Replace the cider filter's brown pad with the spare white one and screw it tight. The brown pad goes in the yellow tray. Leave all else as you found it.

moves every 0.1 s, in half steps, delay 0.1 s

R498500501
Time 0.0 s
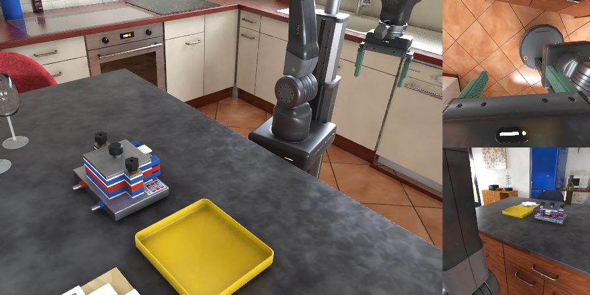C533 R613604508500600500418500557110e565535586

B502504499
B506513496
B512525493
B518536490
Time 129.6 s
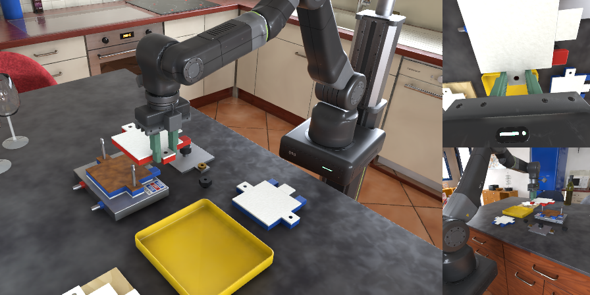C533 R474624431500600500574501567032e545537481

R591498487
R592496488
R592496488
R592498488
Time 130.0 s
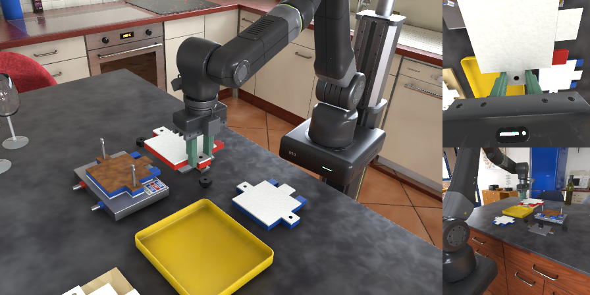C533 R493624428500600500575501567032e557530483

R592498488
R592498488
R592496488
R591496487
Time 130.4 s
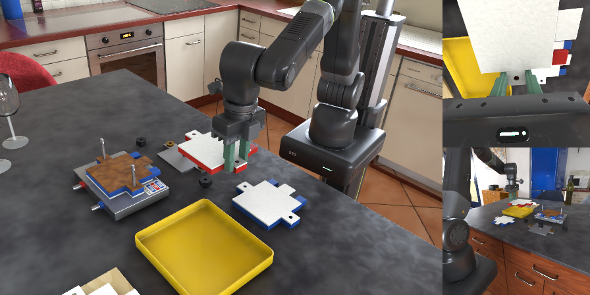C533 R513624425500600500575501567032e568524486

R592498488
R592500488
R587510489
R579524491
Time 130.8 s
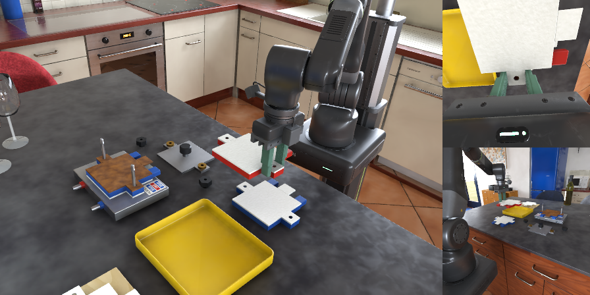C533 R533624421499600500575501567032e578521489

R558550493
R533572498
R513586499
R504586503
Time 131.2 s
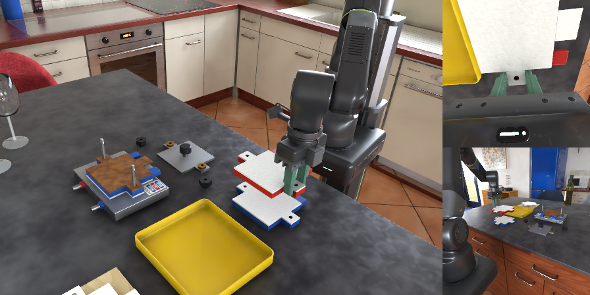C533 R544637420500600500574500567032e581522485

R502570504
R499552503
R499534503
R499520503500500500514
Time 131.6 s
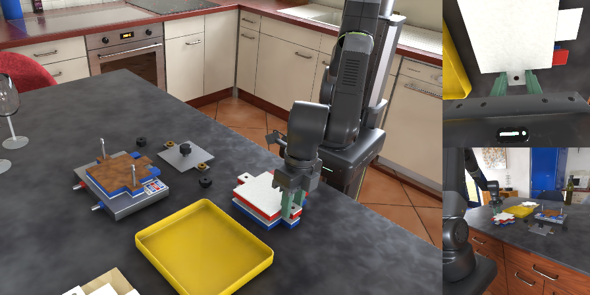C533 R544652420500600500574500567032e579527476

R501508502
hold
hold
R499498503
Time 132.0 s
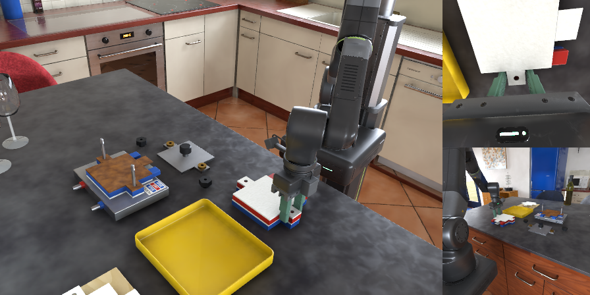C533 R544654419500600500574500567046e578528474

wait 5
R500498504
hold
hold
hold
R499472503
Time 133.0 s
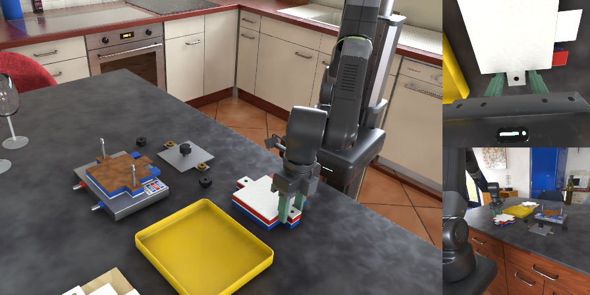C533 R544654420500600500574500567046e578528474

R499442503
R497416504500498500500
R492404507500496500496
R467410516500484500500
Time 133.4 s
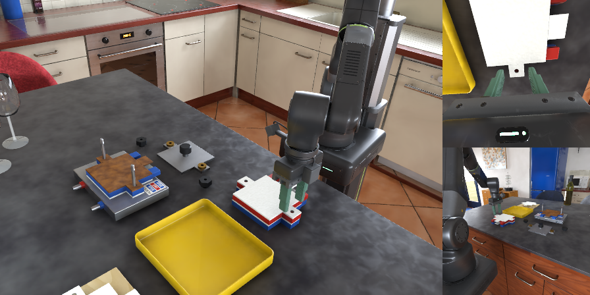C533 R543643420500600500574500567046e580524481

R441430526500472500500
R419460531500462500500
R406484536501456502500
R402496538501454502500
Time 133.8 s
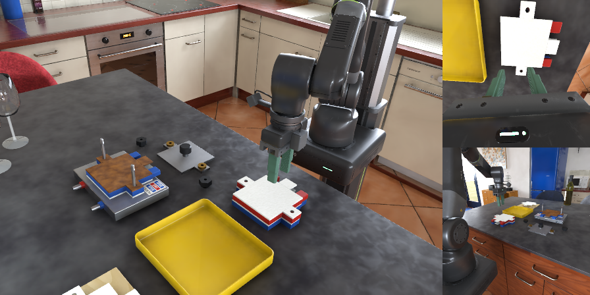C533 R532628424500600499560500580042e578521489

R402498538500454500500
R403500540500454500500
R401500541501454502500
R403500540501452502500
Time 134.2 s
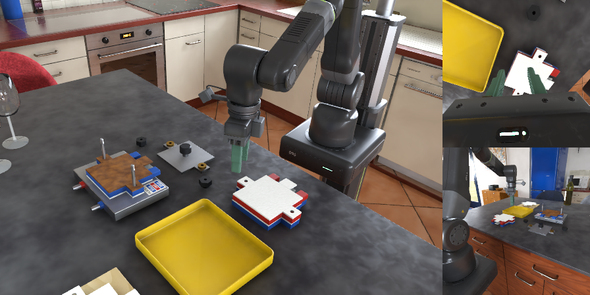C533 R511628432501600499529500596042e568523489

R403498540501452502500
R402498538500454500500
R404498537500454500500
R404498537499452503500
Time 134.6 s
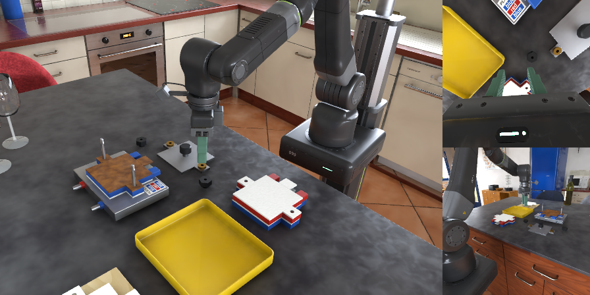C533 R489628441501600500494500600042e556527489

R403498540499452503500
R403500540501454502500
R405500539501454502500
R406500536500454500500
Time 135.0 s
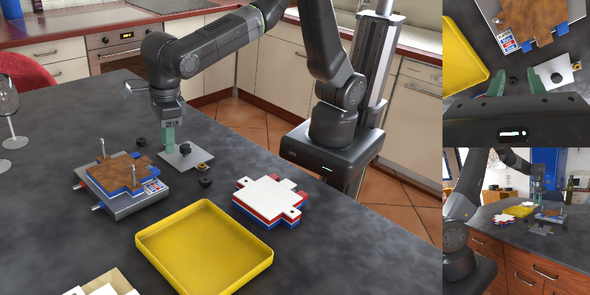C533 R468628449500600500460500592042e544534489

R412502535500456500500
R440518524501470502500
R473530513501486502500
R495522503
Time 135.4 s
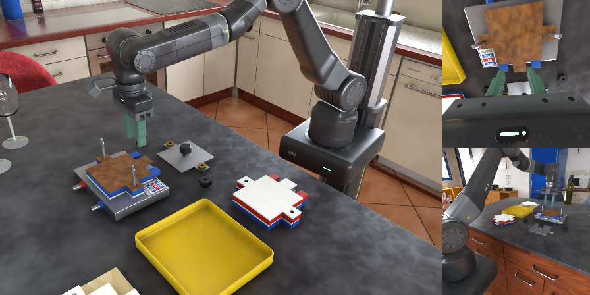C533 R449630456501600500435501576042e531542489

hold
hold
hold
hold
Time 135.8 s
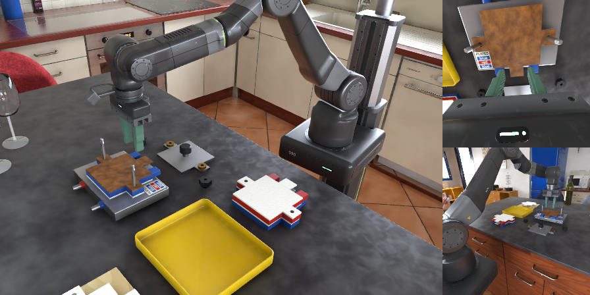C533 R448633457500600500433500575042e530544489

R504498500
R506498499
hold
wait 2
R509520509
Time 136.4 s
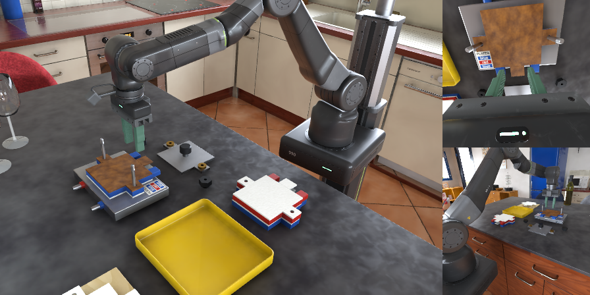C533 R449633456500600500434500575042e530544489

R519542517500498500500
R522554520
R522552520
R516544512
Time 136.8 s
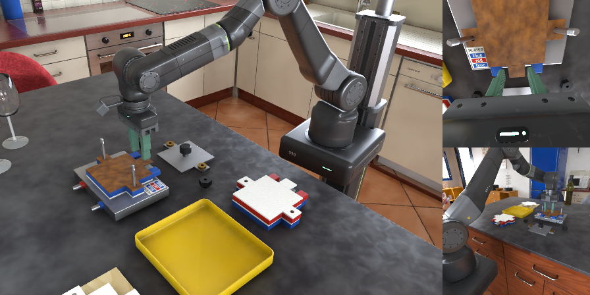C533 R452642460501600500433500574042e530543489

R507532505
R503518501
hold
hold
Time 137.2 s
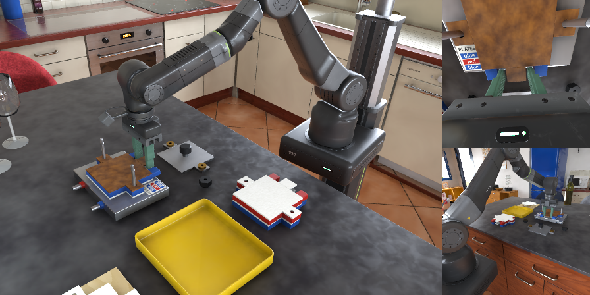C533 R453648461500600500433500574042e529545489

R503498501498500501490
hold
hold
hold
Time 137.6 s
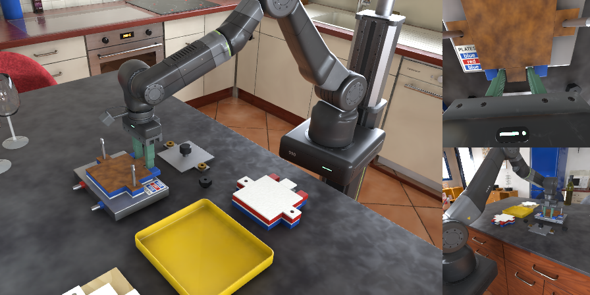C533 R453648461500600499433501574042e529544489

hold
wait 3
R503480501
R503464501
R503454501
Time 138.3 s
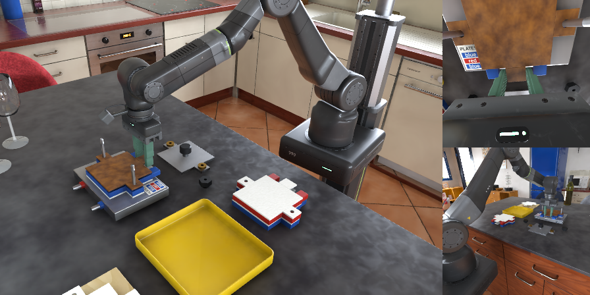C533 R453646461500600499433501574036e530544489

R503454501
R503456501
R503456501
R503456501
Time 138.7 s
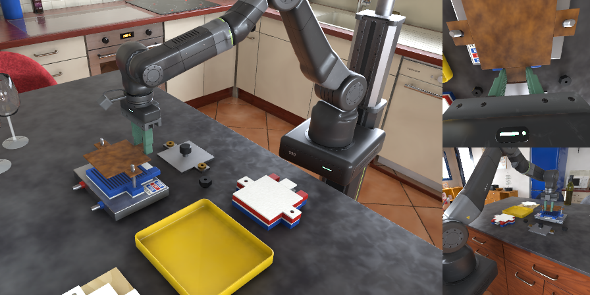C533 R453636461500600499433501574036e532541491

R504454498
R507448496
R514446488
R535464465
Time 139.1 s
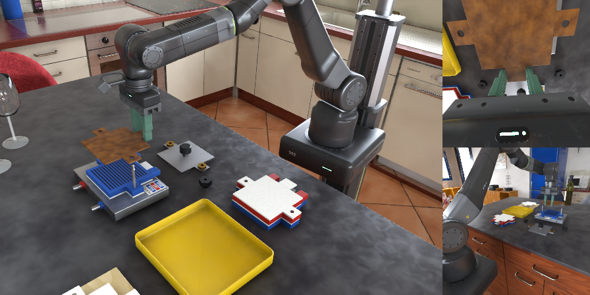C533 R454626460500600499433501574036e535538492

R560486439
R573496426
R576498426
R572498428
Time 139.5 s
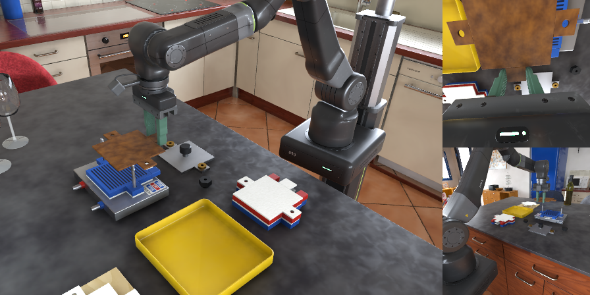C533 R466623447500600500433500574036e542535489

R572498428
R571500427
R571498427
R572498428
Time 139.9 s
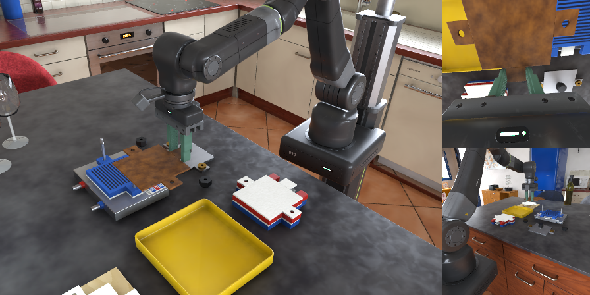C533 R481623431500600500433500574036e551533483

R572498428
R572498428
R572500428
R566510434
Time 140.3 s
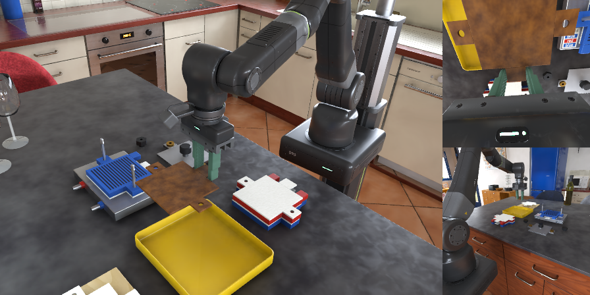C533 R496623414500600500433500574036e558533477

R557524441500502500500
R534536466
R513540491
R502526504
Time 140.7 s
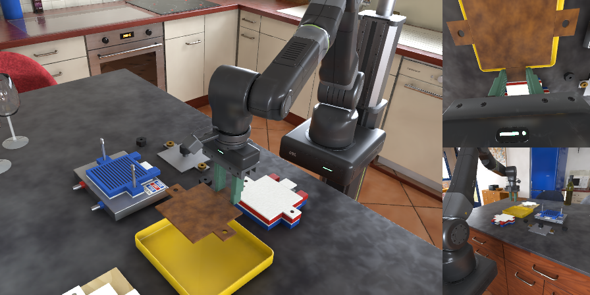C533 R506629404500600500433500575036e562536470

hold
hold
hold
hold
R496498502
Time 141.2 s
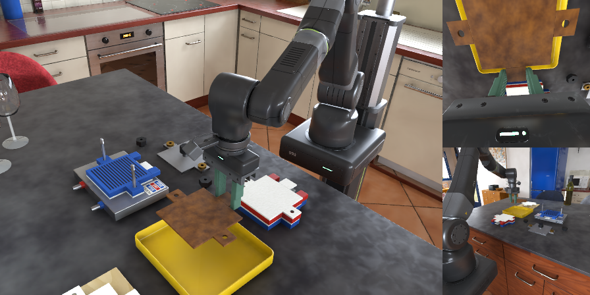C533 R506632404500600500434500575036e562537469

hold
hold
hold
R502522504
R499546503501500497500
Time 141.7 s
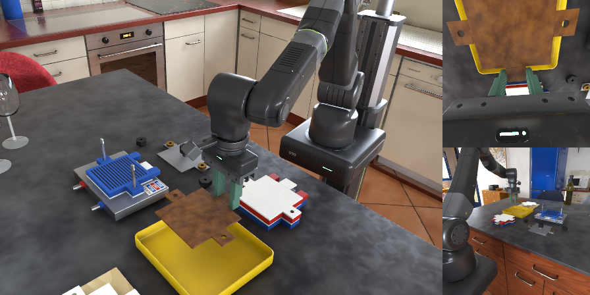C533 R506632404500600500434500575036e561537469

R499564503503500496500
R501572502503500496500
R503570501
R501560502
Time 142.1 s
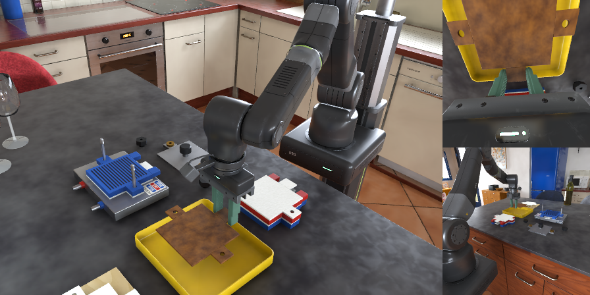C533 R506645404502600502434500575036e558542465

R501544502
R501530502
R501522502
R501518502500500500511
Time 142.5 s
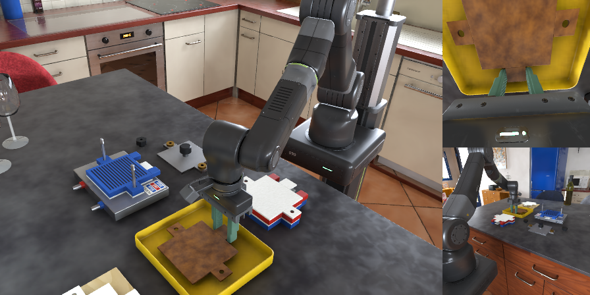C533 R506655404503600502434500575036e556546461

hold
hold
hold
hold
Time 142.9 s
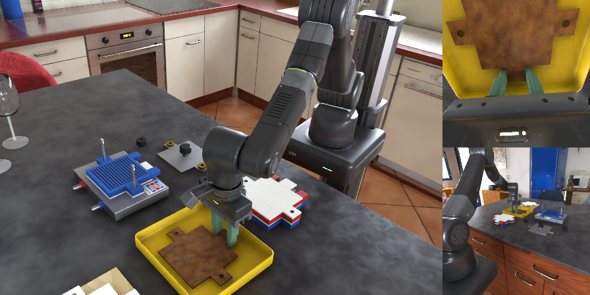C533 R506658404503600502434500575037e556547460

hold
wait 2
R499474503
R498446501500500500496
R493422495499500503500
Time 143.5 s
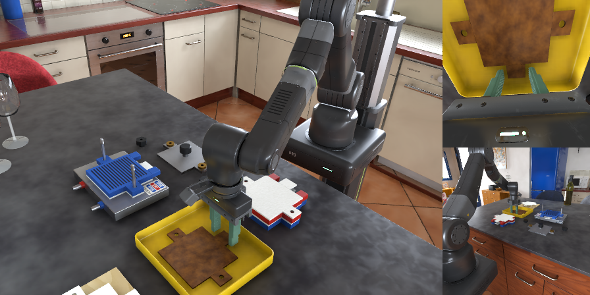C533 R506654404503600502434500575047e556546461

R483418482496500505500
R461440458490500510500
R439470435485500518500
R431492424483500519500
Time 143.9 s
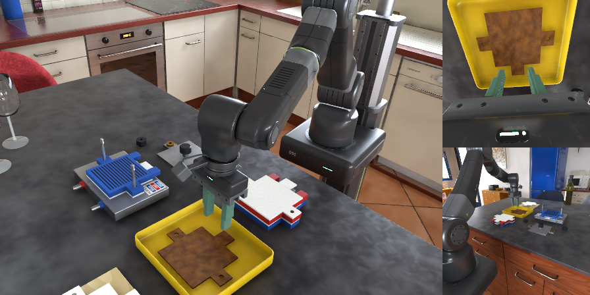C533 R499640397497600497434500575043e557543464

R430496422481500520500
R428496423480500522500
R426496424480498522500
R428498423481498520500
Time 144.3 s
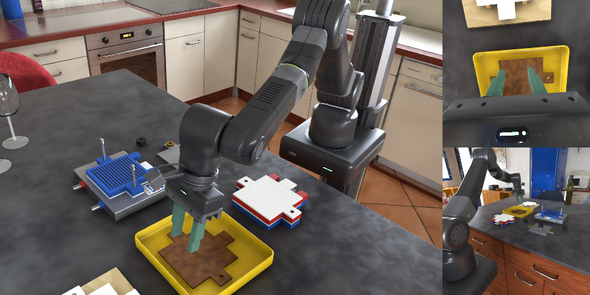C533 R484639380482597484433500575043e553552457

R430498427481500520500
R445498441484500516500
R462496459489500513500
R480496479
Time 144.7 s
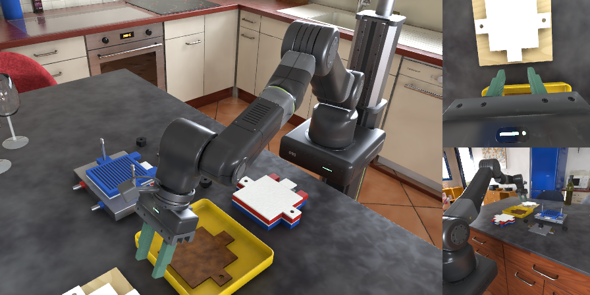C533 R470639366471592473433500574043e548564450

hold
hold
hold
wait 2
R493522495
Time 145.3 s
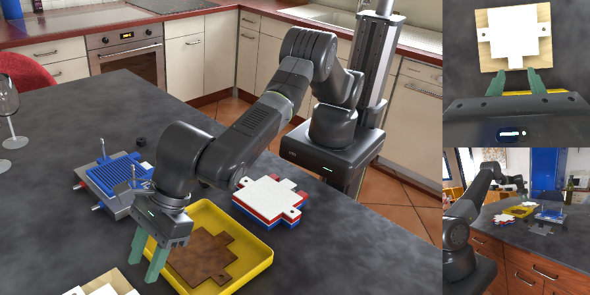C533 R468639364469591472433500574043e547567449

R486544487
R484558484
R485554485
R491544491
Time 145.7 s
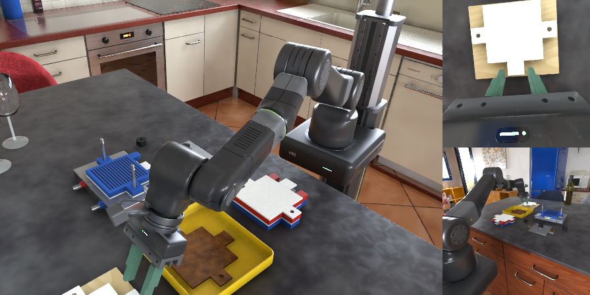C533 R466649361469591472433500574043e545574446

R494530497
R497514499
hold
hold
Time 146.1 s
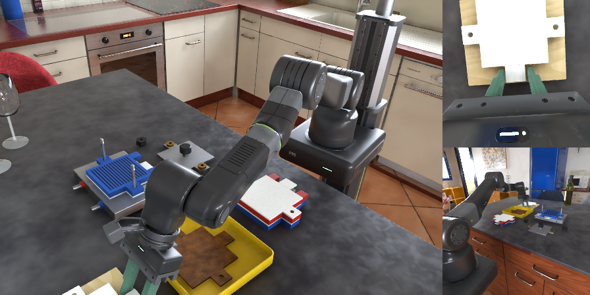C533 R464655360469591472433500574043e543581444

R501498502498500501490
R501498502
hold
hold
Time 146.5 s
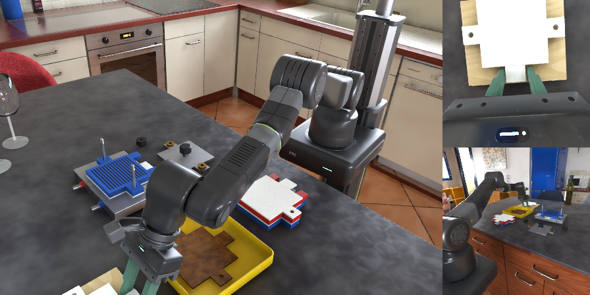C533 R464655360468590471433500574043e543580444

hold
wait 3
R502480504
R501460506
R502446524
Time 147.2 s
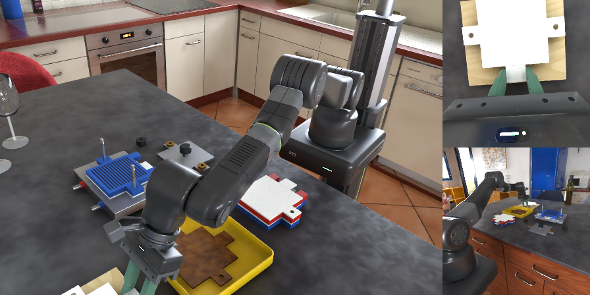C533 R464654360468590471433500574036e543580444

R502444545
R500440559
R502440565
R501442568
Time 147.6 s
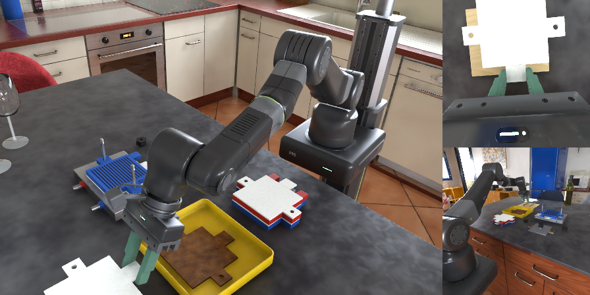C533 R464642368468590471433500574036e545567451

R502444570
R501452572
R497460577
R492472582
